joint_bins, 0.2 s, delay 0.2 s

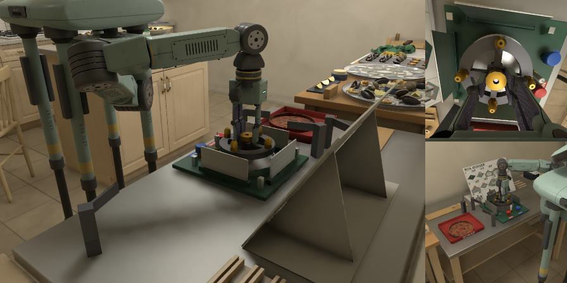R joints 56 114 -75 111 -62 94 140, 644 45 102, 0 0 -100, -99 -17 0, 34. Torso joints 553. Base. Camera 1113 -643 445, -60 70 -40, 76 64 -2

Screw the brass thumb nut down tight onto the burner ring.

128 128 128 128 128 128 132 57 128 128 128 128
